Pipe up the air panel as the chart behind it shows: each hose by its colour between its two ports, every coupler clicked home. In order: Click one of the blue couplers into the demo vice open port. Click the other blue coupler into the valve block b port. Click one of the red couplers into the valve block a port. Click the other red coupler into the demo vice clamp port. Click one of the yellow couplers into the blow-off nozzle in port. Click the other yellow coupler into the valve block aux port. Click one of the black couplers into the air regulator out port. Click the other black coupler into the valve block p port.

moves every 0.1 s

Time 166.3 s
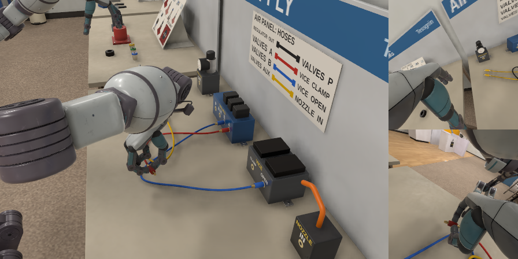C534 R467653426511599487410504456000t524543633i528570635m509555579e437572355 L403598586500600500421500439119t521514652i530370654m506370654e290600609

R524500501501481498500
R525500501501481497500
R525500501501481497500
R525500500501481498500
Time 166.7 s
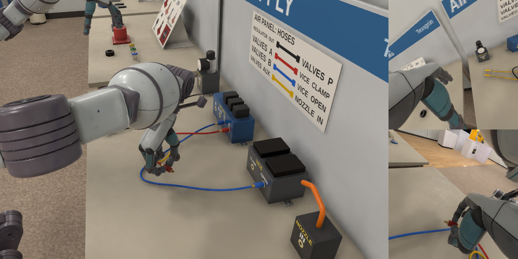C534 R480652427517598494429508430000t524543633i528570635m509555579e438572358 L403598586500600500421500439119t521514652i530370654m506370654e290600609

R525500500501481498500e500496504
R525501500501481498500
R525501501502481498500
R525501501502481498500
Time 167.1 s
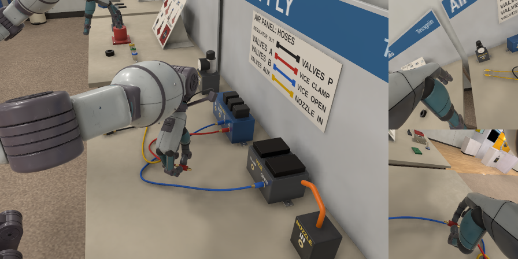C534 R491653428518598502451510413000t524543633i528570635m509555579e438572359 L403598586500600500421500439119t521514652i530370654m506370654e290600609

R525502500502481498500
R524504500502481498500t504514494m500501500
R523507500502481498500
R522509500502481498500e499502495
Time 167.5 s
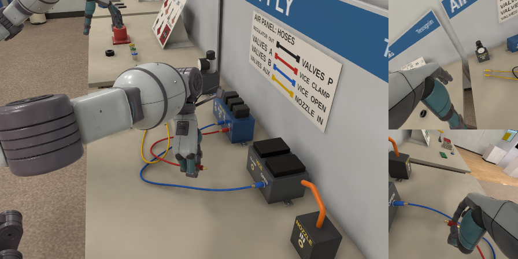C534 R500654428518598509475513404000t524543633i528570635m509555579e439573358 L403598586500600500421500439119t521514652i530370654m506370654e290600609

R521510500502482499500e498501494
R519509500502483499500
R514507499502488499500
R508504499502493499500
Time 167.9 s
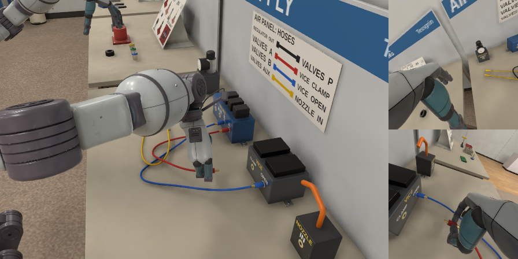C534 R509658429515598516501516401000t525543633i528570635m509556579e438574357 L403598586500600500421500439119t521514652i530370654m506370654e290601609

R504502500501496499500
hold
hold
hold
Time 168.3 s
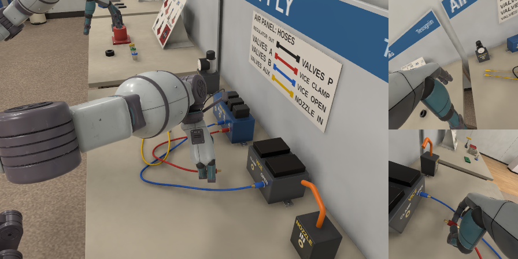C534 R510658429515597517505517402000t525543633i528570635m509556579e438574356 L403598586500600500421500439119t521514652i530370654m506370654e290601609

hold
hold
hold
R500500499
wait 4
R507501501500497500500
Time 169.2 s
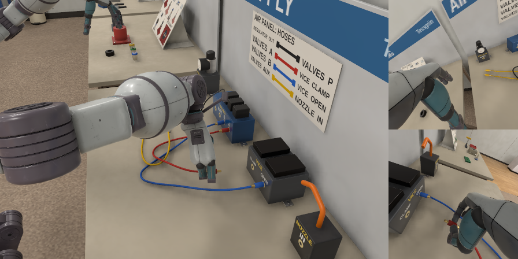C534 R510658429515597517505517402000t526543633i528570635m509556579e438574356 L403598586500600500421500439119t521514652i530370654m506370654e290601609

R515502502500493501500
R525504503500489501500
R533504504500487500500
R534504505500487500500
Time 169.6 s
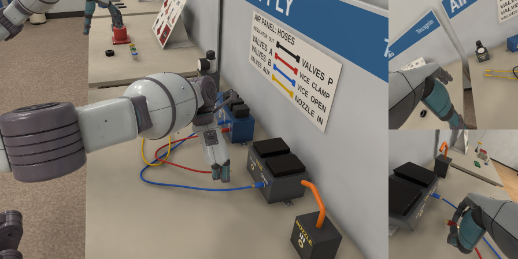C534 R520660430511598519519517403000t526543633i528570635m509556579e440577359 L403598586500600500421500439119t521514652i530370654m506370654e290601609

R531503505500490500500
R524501505500494499500e504501514
R516500504
R509499502
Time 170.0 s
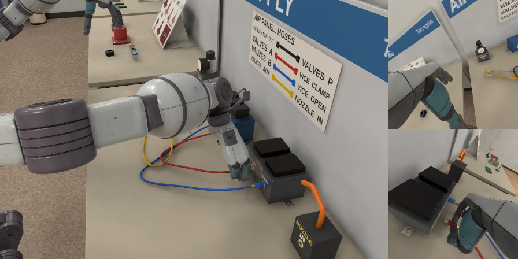C534 R530661433508598520528517406000t526543633i528570635m509556579e442578366 L403598586500600500421500439119t521514652i530370654m506370654e290601609

R503500500
R501500499
hold
hold
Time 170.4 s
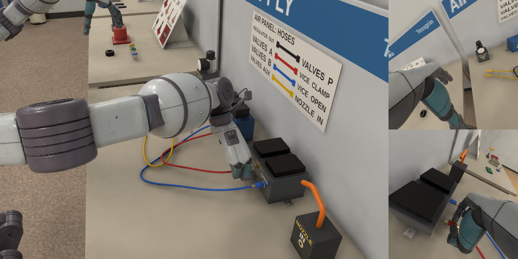C534 R531661433509598520528517406000t526543633i528570635m509556579e442578366 L403598586500600500421500439119t521514652i530370654m506370654e290601609

hold
R502500501
R504500501
R505500502
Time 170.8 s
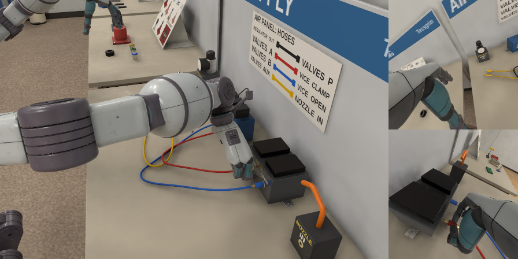C534 R532661433509598520528517405000t526543633i528570635m509556579e442578367 L403598586500600500421500439119t521514652i530370654m506370654e290601609

R506500502
R507500502
R507500502
R505500502500500500500
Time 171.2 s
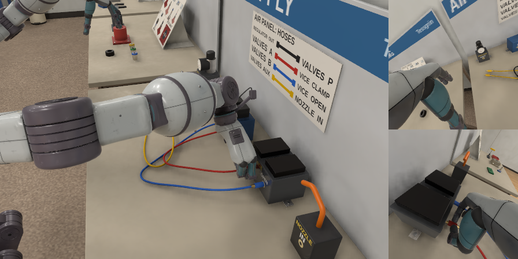C534 R535660434509598520528517406000t525543633i528570635m509556579e443579369 L403598586500600500421500439119t521514652i530370654m506370654e290601609

R504500501500501501500
hold
R502500500500500500500
hold
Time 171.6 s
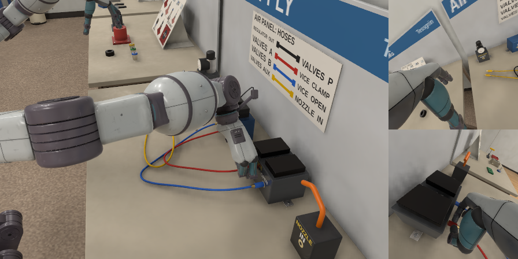C534 R536660434509598520527517405000t525543633i528570635m509556579e443579370 L403598586500600500421500439119t521514652i530370654m506370654e290601609

hold
R502500501
R503500502t502511495i501489493
R502500501t501504499i500496498
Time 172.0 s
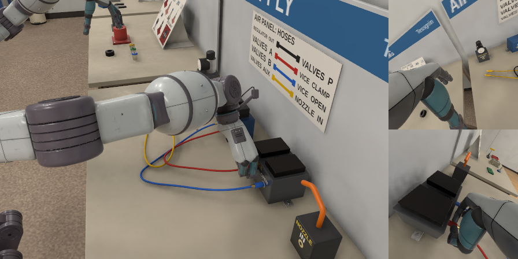C534 R536660435509598520527517405000t525543633i528570635m509556579e443580371 L403598586500600500421500439119t521514652i530370654m506370654e290601609

R499500500t500499500i501500500
R495501498i500501500
R491503497t500499500i501501500
R488503497i500501500
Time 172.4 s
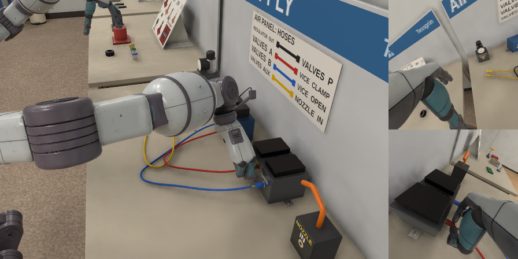C534 R533661434509598520527517405003t525541633i528572636m509556579e443579369 L403598586500600500421500439119t521514652i530370654m506370654e290601609

R489502497t499504499i500497499m500499514
R494501499t499505498i499496498m500499512
R499501500t500505498i500496498m500500507
R502501501t500503499i500498499
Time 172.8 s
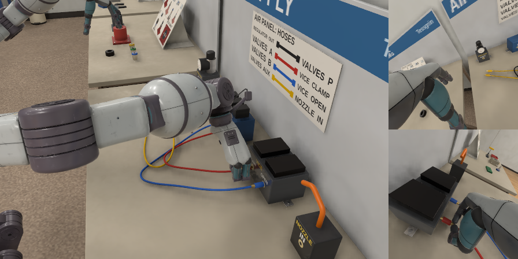C534 R531661433509598520527517405000t524544632i528568634m509555590e442579367 L403598586500600500421500439119t521514652i530370654m506370654e290601609

R502500500m500500498
R502498500
R503497501
R505498502t500503499i500499500
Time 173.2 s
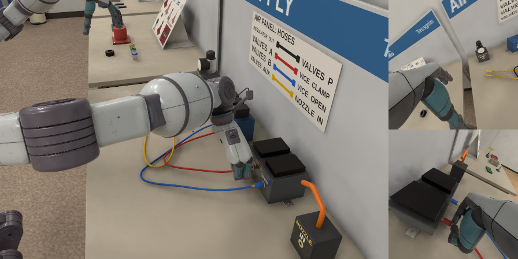C534 R532661434508598520527517405000t524545632i528568634m509554588e442579367 L403598586500600500421500439119t521514652i530370654m506370654e290601609

R505500502i500498500m500500499
R507500502t501503499m500500498
R509500503t501504499i501496499
R510501503t501505499i501495498m500500498
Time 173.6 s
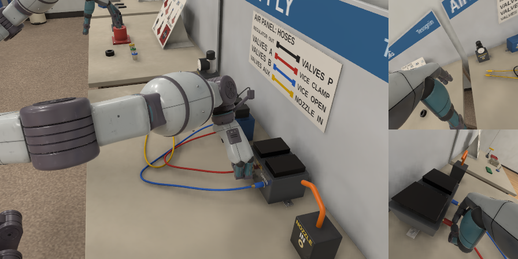C534 R533660434508598520527517405000t524546632i527569636m509555587e443579369 L403598586500600500421501439119t521514652i530370654m506370654e290601609

R511501504500500500500t501505498i501494497
Rt501505498i501493496
Rt501506498i502492496
Rt501507497i502491495m500500499
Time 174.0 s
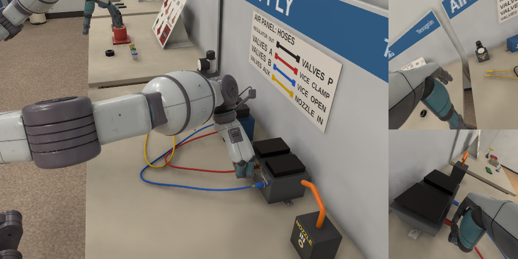C534 R534660434508598520527517405000t524547633i527570636m509555585e443580370 L403598586500600500421501439119t521514652i530370654m506370654e290601609

hold
hold
R505503502t501508496i502489494m500500499
R502503501
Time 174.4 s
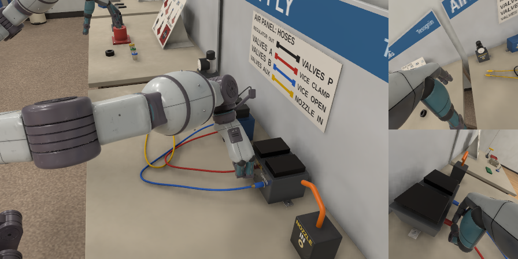C534 R534660434509598520527517405000t524547633i527570636m509555584e443579370 L403598586500600500421501439119t521514652i530370654m506370654e290601609

R500503500t501509496i502488494m500500498
R497503499
Rt501511495i502488493
hold
Rt501512493i503487492m500501499
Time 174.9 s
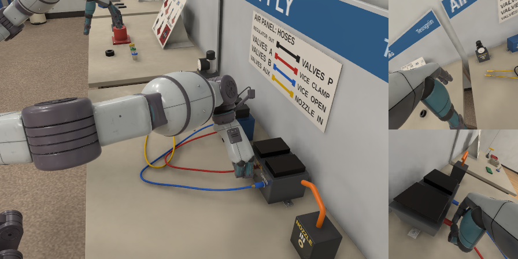C534 R533660434509598520527517405000t525547633i527569636m509555583e443579368 L403598586500600500421500439119t521514652i530370654m506370654e290601609

hold
Rt501510495i502490494m500500499
R501501500t500503499i499496498m500499500
R502501501t500499500i498500500m500499501
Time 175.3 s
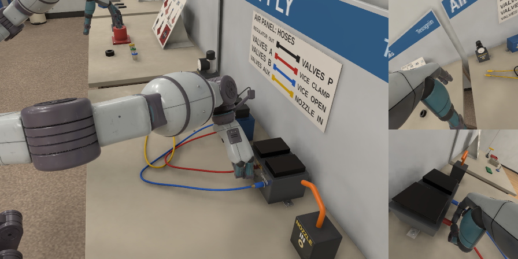C534 R533660434508598520527517405000t525547633i528569636m509555582e443579368 L403598586500600500421500439119t521514652i530370654m506370654e290601609

Ri499501500
R499501500t500499500i499502500
R498499499t500498500
R497496498t500496500i500504500
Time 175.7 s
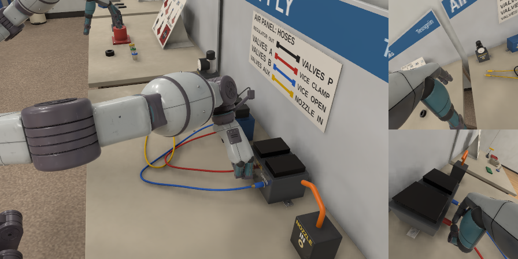C534 R533660434508598520527517405000t525545633i527570636m509554583e443579368 L403598586500600500421500439119t521514652i530370654m506370654e290601609

R496490497t500493500i499507500m500500503
R492485496t500491501i499510500m500500506
R483484494t500491501i499509499m499500507e493487485
R474485492t499496500m499500506e491487479
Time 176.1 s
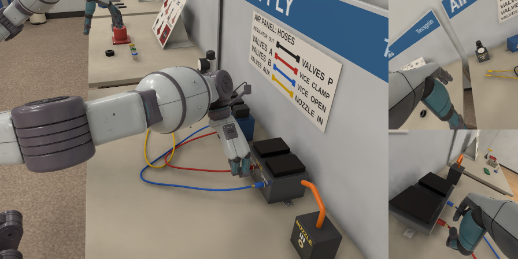C534 R529655432509598520527517405011t525536634i526580636m509554588e441576364 L403598586500600500421500439119t521514652i530370654m506370654e290601609

R468487496500498500500m500500504e490488477
R466491503499494500500e491490481
R471494515498489500500e495493491
R477498526498486501500m500500501e498493501
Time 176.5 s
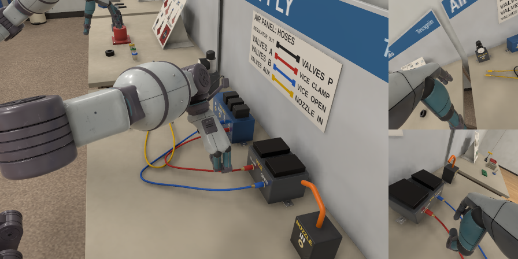C534 R515650433508598519536515408013t524535633i526582635m509554592e437571355 L403598586500600500421500439119t521514652i530370654m506370654e290601609

R481500533498484500500
R482501534498482499500
R482500534499482499500
R482499533499483499500
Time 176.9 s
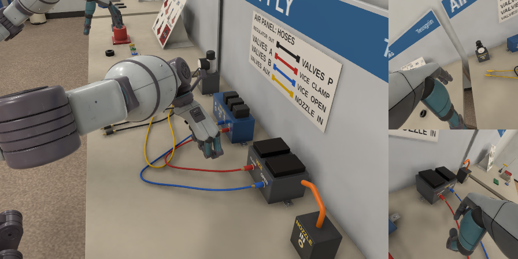C534 R508650446505598518556512418013t524535633i526582635m509554593e438569359 L403598586500600500421500439119t521514652i530370654m506370654e290600609

R483500534499483499500
R483501534499482498500e501494511
R483501534500482498500
R482499534500482498500
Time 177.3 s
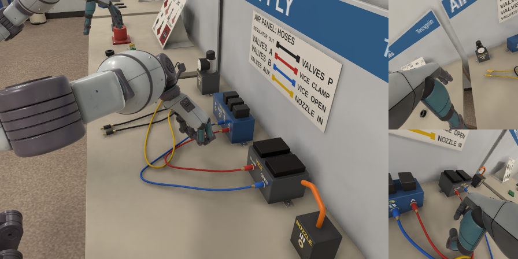C534 R499651462502599517578509438013t524535633i526582635m509554593e438567364 L403598586500600500421500439119t521514652i530370654m506370654e290601609

R482499533500483498500
R483500533500483498500
R482501534500482498500e502498512
R483500533500482498500e501496512
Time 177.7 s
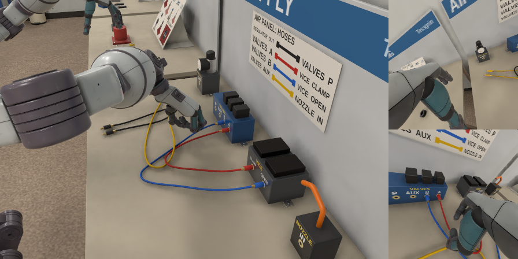C534 R491650477501599516592506461013t524535633i526582635m509554593e439566370 L403598586500600500421500439119t521514652i530370654m506370654e290601609

R483500533500483498500e502499511
R483501533501483498500e502499513
R484505531501482498500e502501509
R485510528501482498500
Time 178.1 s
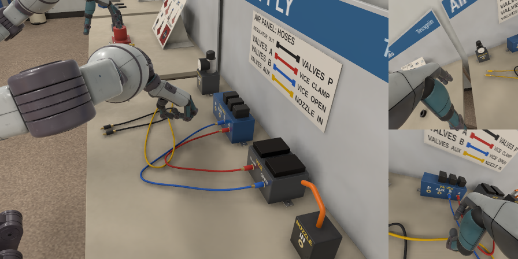C534 R483651491500599516599502487013t524535633i526582635m509554593e440566375 L403598586500600500421500439119t521514652i530370654m506370654e290601609

R487514524501484498500
R490515520501486498500
R493512514501489499500
R496508508501493500500
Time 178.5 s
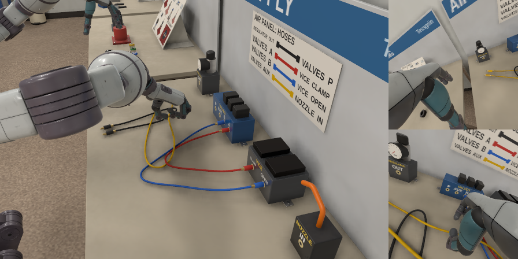C534 R478657500499599516600500508013t524535633i526582635m509554593e442569378 L403598586500600500421500439119t521514652i530370654m506370654e290601609

R498503503
R499501501501499500500
hold
hold
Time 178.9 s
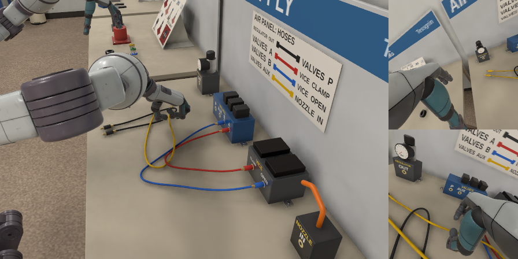C534 R477658501498599517599500511013t524535633i526582635m509554593e442570378 L403598586500600500421500439119t521514652i530370654m506370654e290601609

hold
R499504504500498500500
R498508508500496500500
R497513512500494500500
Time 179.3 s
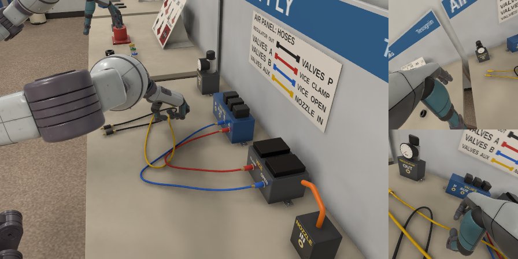C534 R477660504497599517599500515013t524535633i526582635m509554593e442571379 L403598586500600500421500439119t521514652i530370654m506370654e290601609

R497516513500493500500
R498516510
R499513506501498500500e502505506
R499510503
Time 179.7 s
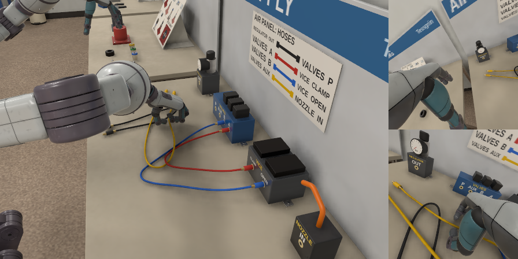C534 R476666508496598517598500521013t524535633i526582635m509554593e444575383 L403598586500600500421500439119t521514652i530370654m506370654e290600609

R500506501t500501500i500498500
R500504500t500505500i500495500
R500502501
Ri500495500
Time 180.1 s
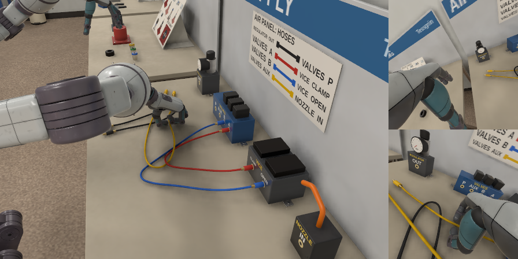C534 R476668508496598517598500521007t524539633i526578635m509554593e444576383 L403598586500600500421500439119t521514652i530370654m506370654e290600609

Ri500495500
R500500499i500495500
Rt500502500i500495500
Rt500503500i500495500
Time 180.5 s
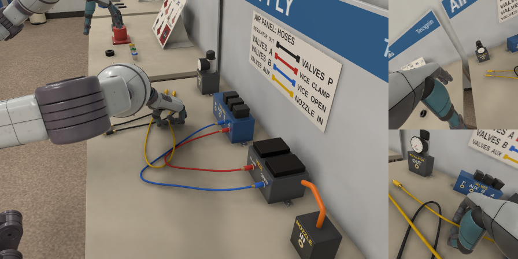C534 R476668508496598517598500521002t524541633i527572635m509554593e444576383 L403598586500600500421500439119t521514652i530370654m506370654e290600609

Rt500504500i500495500
Rt500504500i500495500
Rt501504500i501495500
Rt501505499i501495499
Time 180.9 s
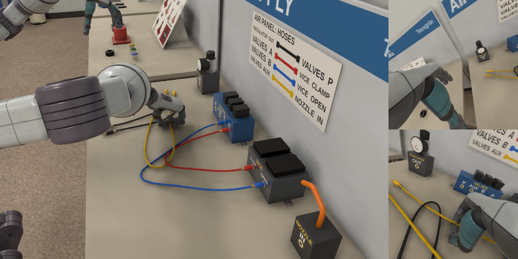C534 R476668508496598517598500521000t524545634i528566636m509554593e444576383 L403598586500600500421500439119t521514652i530370654m506370654e290600609

Rt501505500i501495499
R500498498t500505500
R501495493t501505497i501495497m500500498
R502492487t502512493i502489493m500499496
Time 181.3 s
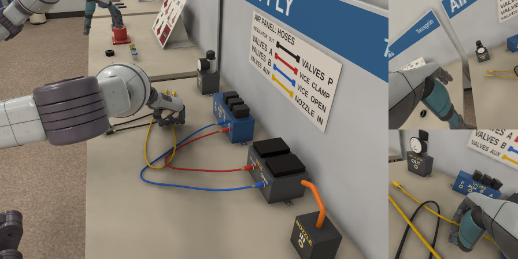C534 R476667507496598517598500521000t523546634i528565636m509554593e444575382 L403598586500600500421500439119t521514652i530370654m506370654e290600609

R503490480t503517490i503484489
R504490472500499500500m500500496
R504491467i502486492m500500496e492493466
R505492465500499500500t502515493m500500496
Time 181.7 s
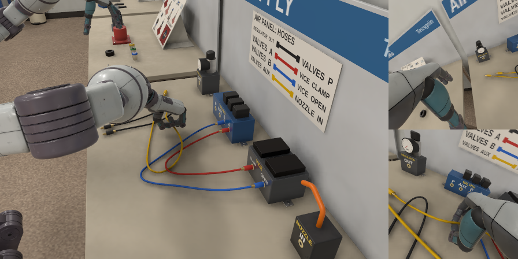C534 R478662493497598517597499522000t524548632i529562633m509554587e441573370 L403598586500600500421500439119t521514652i530370654m506370654e290601609

R507493464500498500500m500500496
R510496463m500500496
R512498464m500500496
R513500464499499501500t503514493i502487492m500500496
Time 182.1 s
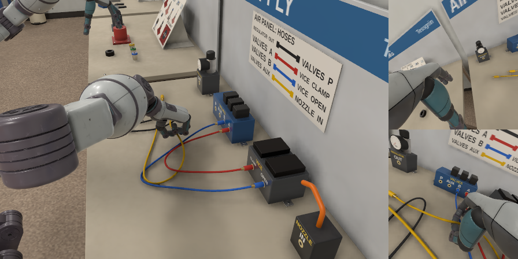C534 R482661478496598517597499524000t523549632i529562634m509554582e437575354 L403598586500600500421500439119t521514652i530370654m506370654e290601609

R513500464499498501500e490514466
R513500464m500501498e489517465
R514501463500499500500m500502498e487513466
R514500464e486509469
